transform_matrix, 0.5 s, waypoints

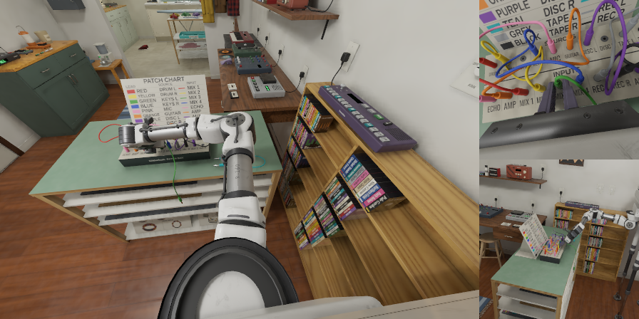R 833 295 842, 63 0 -78, 1 -100 0, 15. Base. Camera 248 -10 1357, 66 -8 -75, -12 -99 0
matrix: 0.776 0.009 0.630 0.833 0.008 -1.000 0.003 0.295 0.630 0.002 -0.776 0.842; gripper: 0.015
base: 0.000 0.000 0.000

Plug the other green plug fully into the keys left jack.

matrix: 0.777 0.009 0.630 0.826 0.009 -1.000 0.004 0.295 0.630 0.003 -0.777 0.853; gripper: 0.021
